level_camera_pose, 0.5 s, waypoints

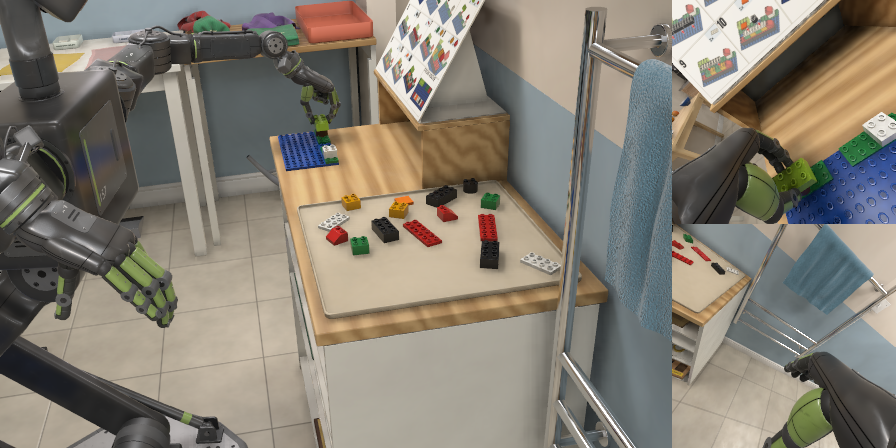R -273 436 658, 0 100 0, 100 0 -1, 96, tips 15 -12 123, 21 106 124, 4 106 125, -13 107 122, -28 104 102. L -79 619 1756, 0 100 0, -99 0 -16, 25, tips 17 -25 124, 24 -65 125, 7 -65 124, -10 -43 56, -22 -42 51. Base. Camera 679, -3 47 88, 100 6 0
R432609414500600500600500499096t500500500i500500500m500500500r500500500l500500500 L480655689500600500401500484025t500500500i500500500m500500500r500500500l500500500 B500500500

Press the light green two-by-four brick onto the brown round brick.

L480656689500600500401500484010t504458480i496522491m498518492r500501500
